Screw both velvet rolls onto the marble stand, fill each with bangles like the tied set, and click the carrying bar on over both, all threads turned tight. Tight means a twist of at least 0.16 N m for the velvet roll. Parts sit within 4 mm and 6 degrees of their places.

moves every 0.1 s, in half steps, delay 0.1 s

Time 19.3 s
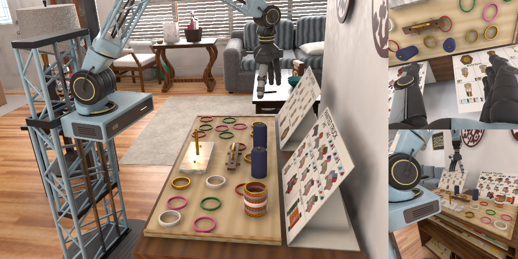C524 R562613597499600500542501591152t500408676i530590678m500590678r470590678e464492567

hold
R500494500
R500480500e500482500
R500464500e500464500
R499452498e500454500
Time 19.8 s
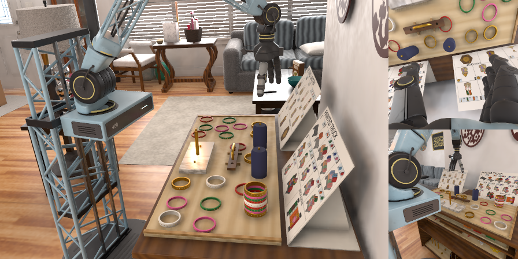C524 R563609597499600500542501591152t500408676i530590678m500590678r470590678e464488567

R499454498e500456500
R500460500e502458499
R500474500e504468500
hold
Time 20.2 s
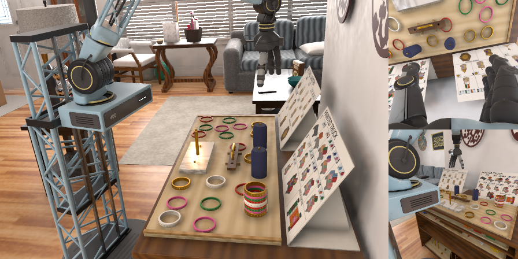C524 R562601597499600500542501591152t500408676i530590678m500590678r470590678e464479567

hold
hold
hold
hold
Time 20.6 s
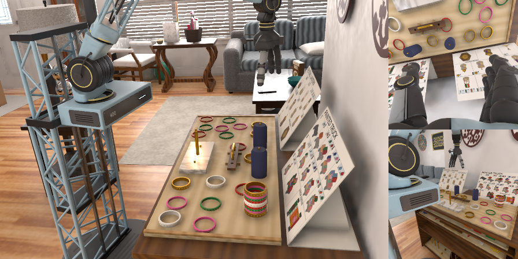C524 R562601597499600500542501591152t500408676i530590678m500590678r470590678e464479567

R502500499
R505500497 B497500500
R510500494 B494500500
R515498494 B491500500
R520498491 B489500500
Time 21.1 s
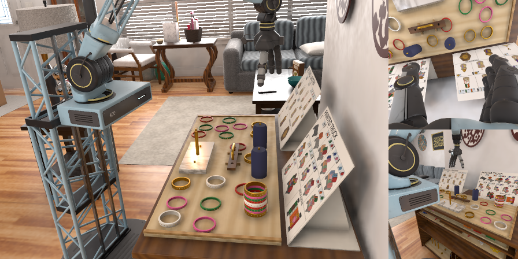C524 R563601597499600500542501591152t500408676i530590678m500590678r470590678e464480567

R523500489 B487500500
R523500489 B486500500
R523500489 B486500500
R523498489 B486500500
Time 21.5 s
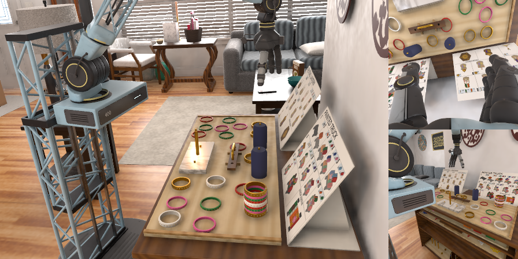C524 R562601597499600500542501591152t500408676i530590678m500590678r470590678e462483569

R522498490 B488500500
R517500493 B490500500
R513502495 B493500500
hold
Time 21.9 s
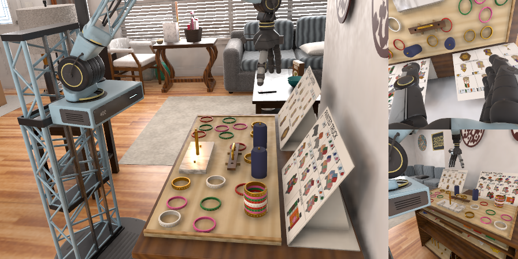C524 R562601597499600500542501591152t500408676i530590678m500590678r470590678e460485570

R502498499
hold
hold
hold
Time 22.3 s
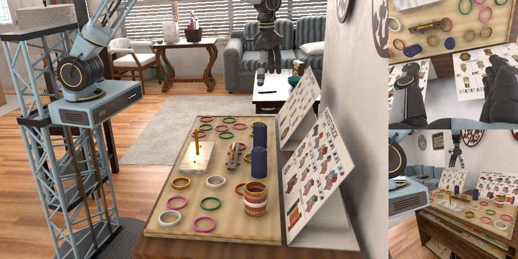C524 R563601597499600500542501591152t500408676i530590678m500590678r470590678e460485570

R496512498500498500500t500503500i500497500m500497500r500497500
R494528497501496497500t500507500i500493500m500493500r500493500
R489550497501492497500t500509500i500490500m500490500r500490500
R485570497500488500500t500510500i500490500m500490500r500490500
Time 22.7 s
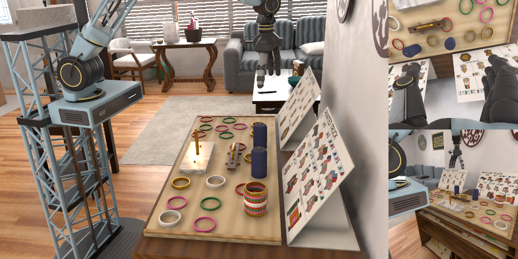C524 R562605597500600500540500592149t500413677i530585679m500585679r470585679e461486569

R484594496500484500500t500509499i500490499m500490499r500490499
R483606494500482500500t500508499i500490499m500490499r500490499
R483602494500482500500t500507500i500490500m500490500r500490500
R483592494500482500500t500506500i500490500m500490500r500490500
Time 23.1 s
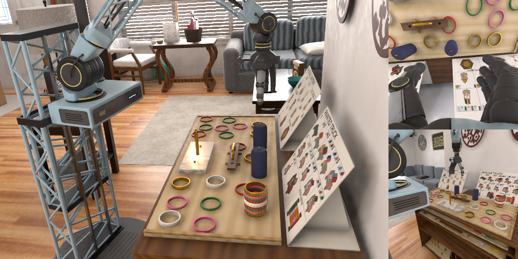C524 R558625596500600500528500596125t500423676i530571678m500571678r470571678e467492567

R486574496500486500500t500507500i500489500m500489500r500489500
R489556497501492497500t500508500i500488500m500488500r500488500
R494536497501494497500t500509499i500488500m500488500r500488500
R496522498t500509499i500488500m500488500r500488500
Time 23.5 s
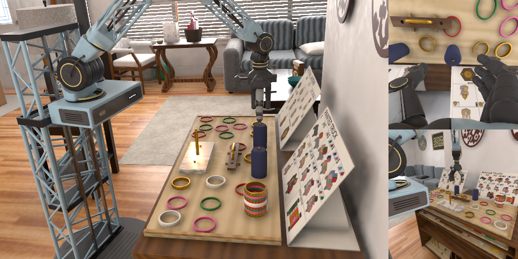C524 R555640595500600500520500598104t500431676i530558678m500558678r470558678e471497565

R497510499t500509500i500489500m500489500r500489500
Rt500509500i500495500m500495500r500495500
Rt500510500i500496500m500496500r500496500
Rt500511500
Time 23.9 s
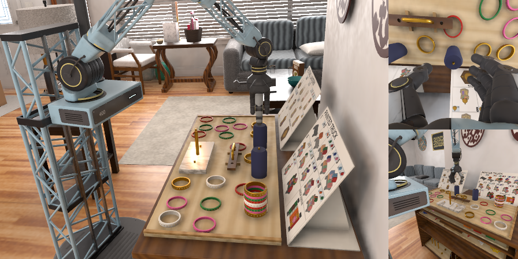C524 R555642595500600500519500598084t500441676i530548678m500548678r470548678e472497565

Rt500505500i500499500m500499500r500499500
Ri500497500m500497500r500497500
Rt500501500i500499500m500499500r500499500
Rt500505500
R500508500t500504500i500498500m500498500r500498500
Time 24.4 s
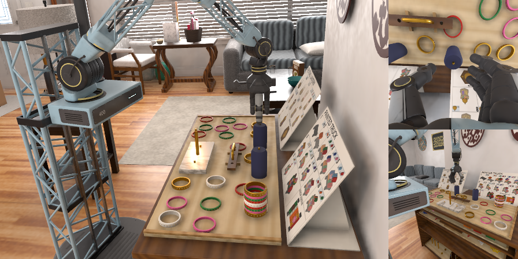C524 R555642595500600500519500598075t500447676i530545678m500545678r470545678e472497565

R501524502t500510499i500495500m500495500r500495500
R501538502t500502500i500501500m500501500r500501500
R501544502i500502500m500502500r500502500
R499540498t500501500i500497500m500497500r500497500
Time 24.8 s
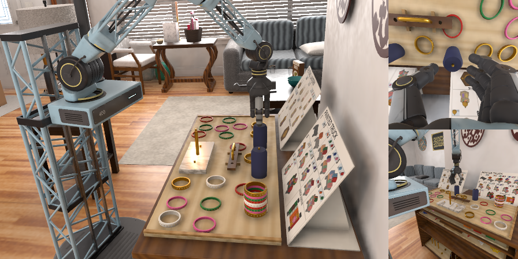C524 R555648595500600500519500598067t500454676i530544678m500544678r470544678e475501566

R499534498t500505500i500492500m500492500r500492500
R500524500t500509500i500489500m500489500r500489500
R500516500t500512500i500488500m500488500r500488500
R500510500t500512500i500488500m500500499r500488500
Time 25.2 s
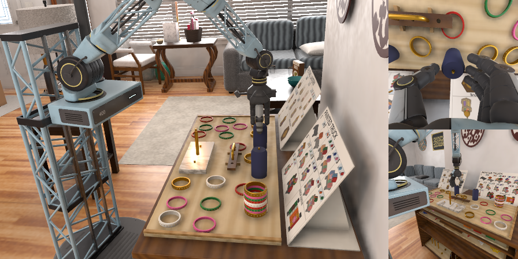C524 R555654595500600500519500598056t500458676i530536678m500537678r470536678e478504566

Rt500503499i500500499m500498499r500500499
Rt500509498i500500499m500492498r500500499
Rt500514496i500498498m500486498r500498498
Rt500516495i500495498m500486497r500495498
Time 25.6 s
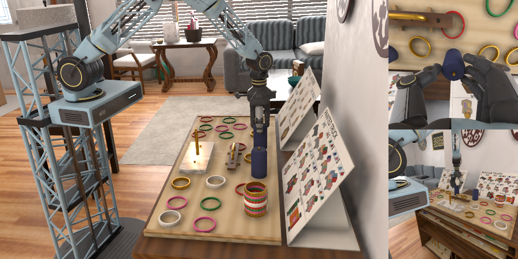C524 R555655595500600500519500598054t500462676i530531677m500539678r470531677e478504566

Rt500518495i500492498m500483497r500492498
Rm500481497r500494499
Ri500496500
Rm500480496
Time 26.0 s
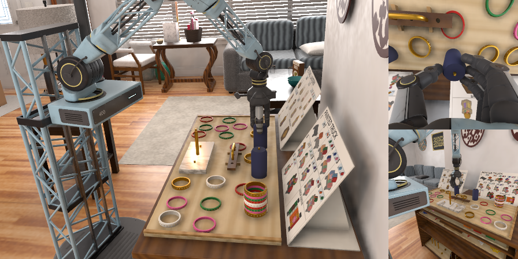C524 R555655595500600500519500598052t500464675i530524676m500539678r470528676e478504566

Rt500517496i500499500
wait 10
R498486501500498500500
R491472501500494500500
R470464501500478500500
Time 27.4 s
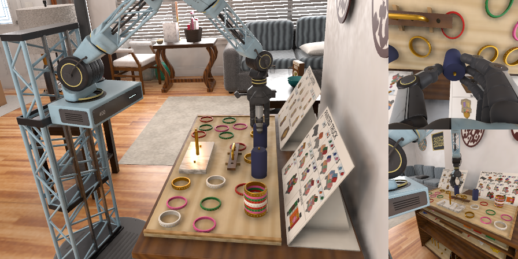C524 R555652595500600500517500599052t500464675i530524676m500540678r470528677e476502565

R449464500498460501500
R429472498498444501500
R418480499500432500500
R413488498500426500500
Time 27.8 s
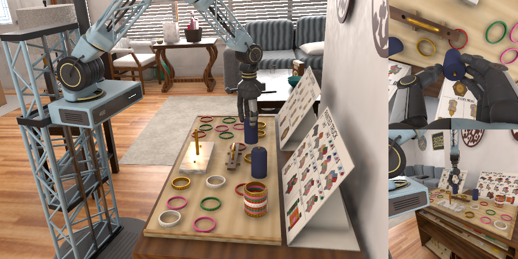C524 R541647595501600500478500598052t500464675i530524676m500540678r470528677e467494561

R415490497499424503500
R417490500499422503500
R419490501501422502500
R418490499500422500500
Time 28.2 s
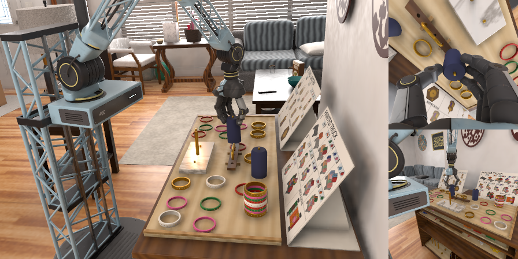C524 R523645595500600500428500570052t500464675i530524676m500540678r470528677e458488553

R418492499500422500500
R417492500499424503500
R416490498499426503500e460486463
R418492499501432502500e461486465
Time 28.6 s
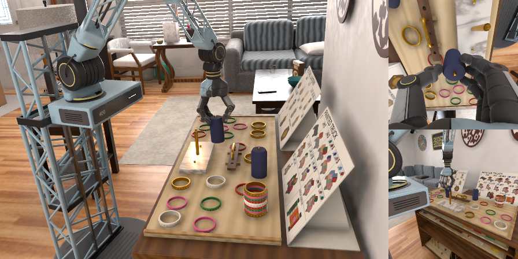C524 R505643595500600500402501520052t500464675i530524676m500540678r470528677e449484547

R426494500501442502500e464488475
R440504500501456502500e479494484
R456514500500470500500e494500490
R475518501500484500500e506506494
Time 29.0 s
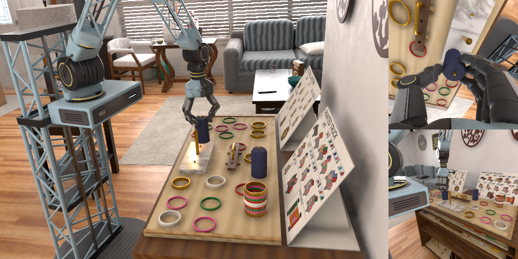C524 R492643596501600500401501485052t500464675i530524676m500540678r470528677e444482544

R490516499499496503500e511510498
R500508500
hold
hold
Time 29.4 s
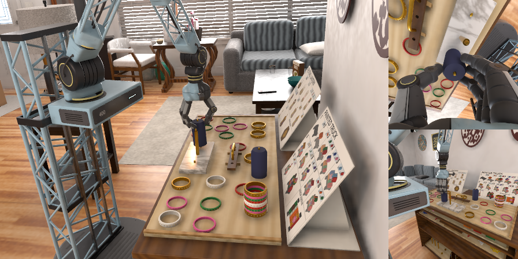C524 R491646596500600500401500483052t500464675i530524676m500540678r470528677e446483543

hold
R501504502
R500508504
R499510503
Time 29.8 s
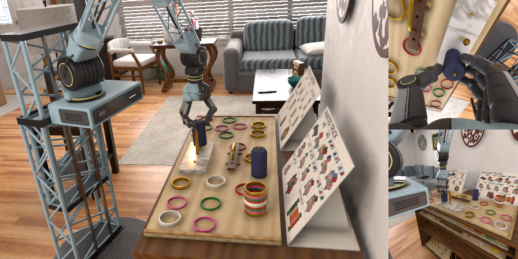C524 R491646596500600500401499483052t500464675i530524676m500540678r470528677e447484544

R500510500t500516497i500498500m500479496r500494499
R500510500
R500508500
hold
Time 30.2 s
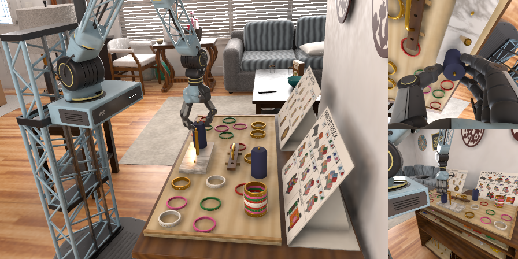C524 R492649596500600500401500483052t500463676i530523676m500538678r470527677e449485544

hold
R500504500i500500499m500484496r500497499
R502506499502504499500t500515496i500501500m500485497r500498500
R502504499501524497500t500514497i500502500m500487498r500499500
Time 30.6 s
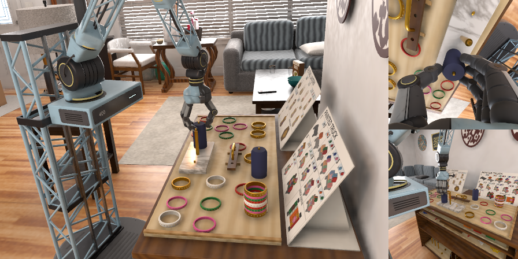C524 R492649596499600500401499484053t500463676i530523676m500539678r470527677e449485544

R499504498499550498500t500512497
R499504498500576500500t500511497m500485497
R499504498500592500500t500510497i500501500m500484497
R497504499500600500500t500510498m500485497
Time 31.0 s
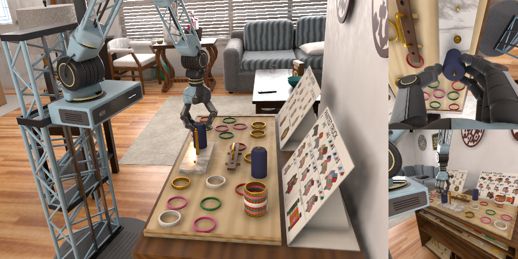C524 R491649596500600500406499533053t500463676i530525676m500539678r470528677e449482552

R497502499500604500500t500509498m500485498r500498499
R497502499500606500500i500502501r500499500
R497502499500608500500
R497502499500608500500
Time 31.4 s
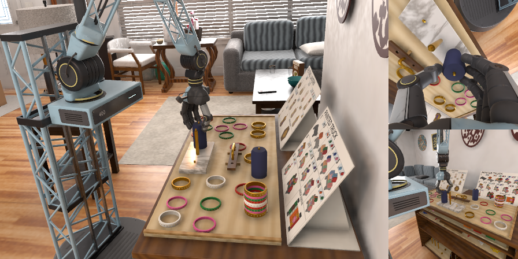C524 R491649596500600501456499590053t500463676i530526677m500539678r470528677e447477563

R497502499500612500500
R498502501500614500500
R498502501498614501500
R498502501498614501500
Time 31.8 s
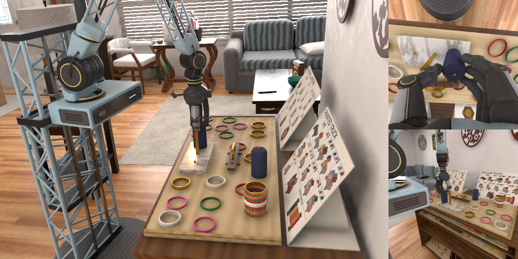C524 R490649596500600500535500593053t500463676i530527677m500539678r470528677e446474575

R499502503500618500500
R501500502500620500500
R501500502500620500500
R501502502500620500500
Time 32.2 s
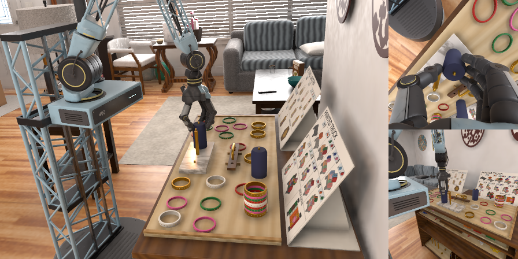C524 R490649597500600500594500533053t500463676i530527677m500539678r470528677e445473586

R501500502500620500500
R503500501501618502500
R503500501501618502500
R503500501500618500500
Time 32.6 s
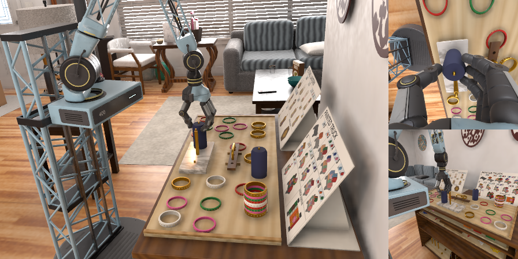C524 R491649597500600500585500448053t500463676i530527677m500539679r470528677e445473596

R503500501500618500500
R504500500500618500500
R503500498500618500500
R503500498502618499500
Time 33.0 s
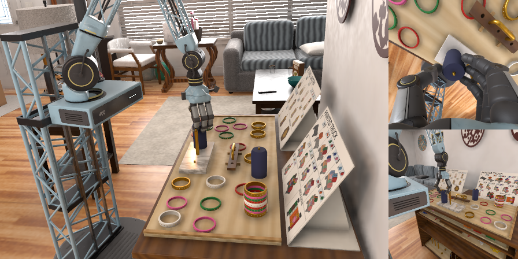C524 R491649597500600500514500401053t500463676i530527677m500539679r470528677e444474607

R503500498502616499500
R503500498503614501500
R503500498500612500500
R502500496500612500500
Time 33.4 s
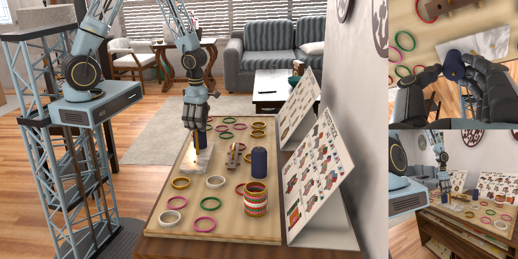C524 R492649596500600500434500425053t500463676i530527677m500539679r470528677e444476617

R501500497502608499500
R501500497502604499500
R501500497500582500500
R502500499500552500500
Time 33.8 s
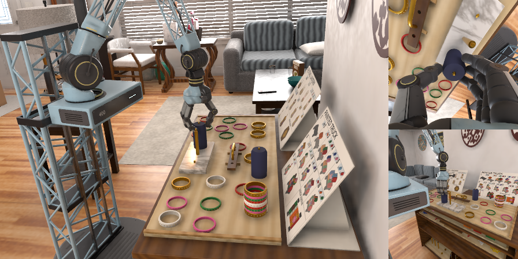C524 R492649596500600500401500489053t500463676i530527677m500539679r470528677e443479628

R502500499500526500500
hold
Rt500508499r500497499
hold
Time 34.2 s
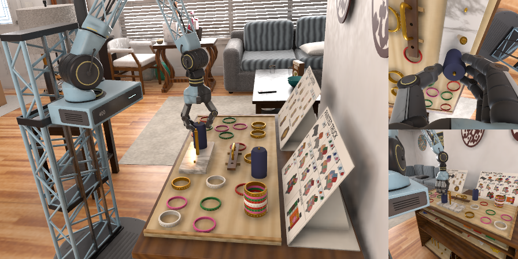C524 R492649596499600500400499501053t500463676i530527677m500540679r470528677e443480630

Rt500507499m500486498
R498500501t500503499m500494499r500499499
R494500501t500500499m500499500r500501500
R492500502t500499500i500501500m500501500
hold
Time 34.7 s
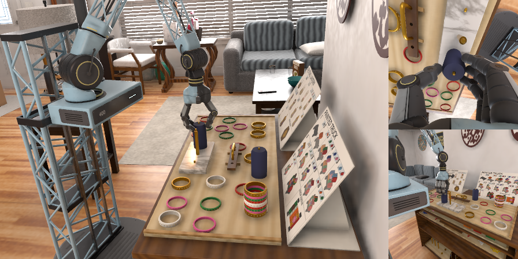C524 R491649596500600500400500501056t500461676i530527677m500540679r470529677e443479629

R497498502t500501500i500502500m500502500r500502500
R498492501t500500499i500503500m500503500r500503500
R497486499500490500500t500497499i500505500m500504500r500505500
R497478499500480500500m500503500
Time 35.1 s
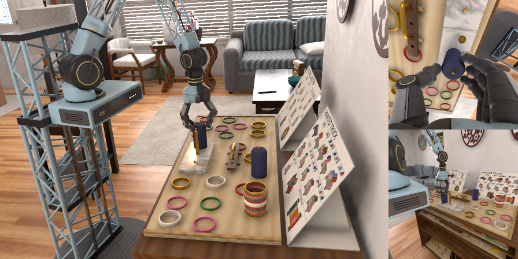C524 R491647596500600500400500498060t500460676i530530677m500542679r470531677e441478629

R499478498500460500500m500501500
R500484500500438500500t500500501i500506500m500498499r500505500
R502492499500418500500i500506501m500496500r500505501
R502496499500402500500t500501500
